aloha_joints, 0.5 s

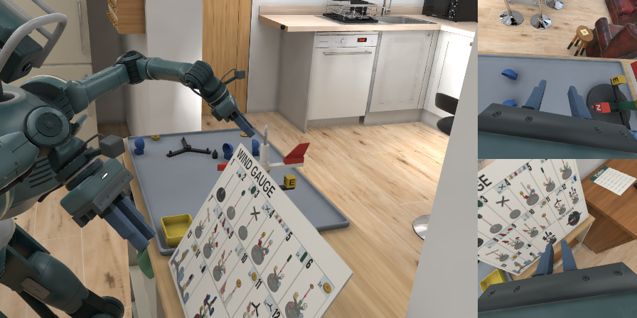R joints 141 82 -106 133 -98 90 58, 403 -341 1045, 66 -12 -74, -17 -98 0, 16. L joints 109 62 -97 107 -113 71 57, 568 313 979, 67 8 -74, 13 -99 0, 44. Torso joints 268. Base. Camera 540 -933 1450, 0 91 -41, 100 2 4
[1.900, 1.082, -1.693, 1.872, -1.975, 1.240, 0.988, 0.40, 2.462, 1.440, -1.848, 2.319, -1.708, 1.562, 1.014, 0.15, 0.268, 0.000, 0.000, 0.000]

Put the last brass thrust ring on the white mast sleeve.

[1.888, 1.253, -1.761, 1.748, -2.027, 1.180, 0.932, 0.40, 2.467, 1.434, -1.844, 2.312, -1.701, 1.568, 1.012, 0.15, 0.265, 0.000, 0.000, 0.000]
